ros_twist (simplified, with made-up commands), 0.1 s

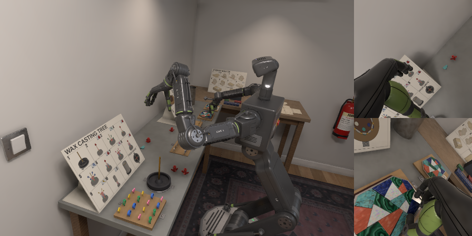R 514 -487 26, 1 0 -100, 60 -80 0, 23, tips 17 20 107, 16 73 108, 6 44 68, -10 41 60, -21 40 55. L 427 389 360, 1 0 -100, -100 -1 -1, 96, tips 15 12 123, 21 -106 124, 4 -106 125, -13 -107 122, -28 -104 102. Base. Camera -173 1189 736, 48 -78 -40, -83 -55 7

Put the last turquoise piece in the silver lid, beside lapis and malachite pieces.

right_twist: {linear: {x: 0.000, y: 0.000, z: 0.000}, angular: {x: 0.00, y: 0.00, z: 0.00}}
right_gripper: {position: 0.023}
right_thumb: {thumb_x: 0.003, thumb_y: -0.005, thumb_z: -0.010}
right_index: {index_x: 0.000, index_y: 0.000, index_z: 0.000}
right_middle: {middle_x: 0.000, middle_y: -0.003, middle_z: 0.016}
right_ring: {ring_x: 0.000, ring_y: 0.000, ring_z: 0.000}
right_little: {little_x: 0.006, little_y: -0.002, little_z: 0.017}
left_twist: {linear: {x: 0.000, y: 0.000, z: 0.000}, angular: {x: 0.00, y: 0.00, z: 0.00}}
left_gripper: {position: 0.096}
left_thumb: {thumb_x: 0.000, thumb_y: 0.000, thumb_z: 0.000}
left_index: {index_x: 0.000, index_y: 0.000, index_z: 0.000}
left_middle: {middle_x: 0.000, middle_y: 0.000, middle_z: 0.000}
left_ring: {ring_x: 0.000, ring_y: 0.000, ring_z: 0.000}
left_little: {little_x: 0.000, little_y: 0.000, little_z: 0.000}
cmd_vel: {linear: {x: 0.000, y: 0.000}, angular: {z: 0.00}}
